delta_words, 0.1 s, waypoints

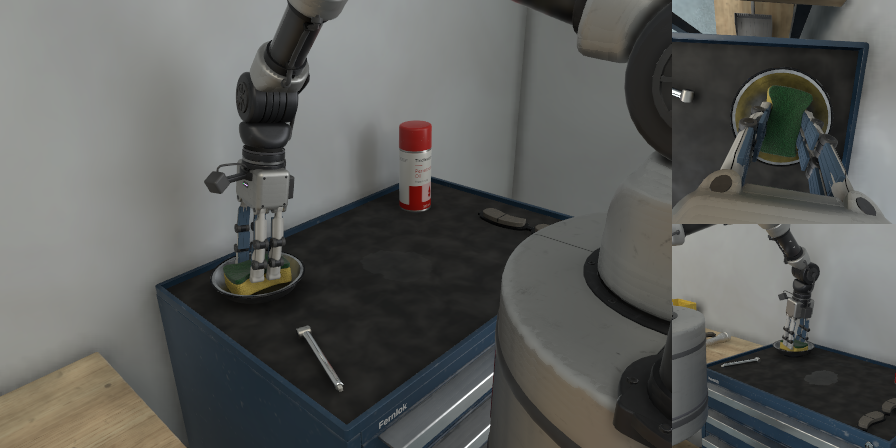R -148 437 807, -15 98 -9, -52 0 85, 45. Camera 1448, -2 42 91, 100 5 0

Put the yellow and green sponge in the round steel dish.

R down 1 close 3
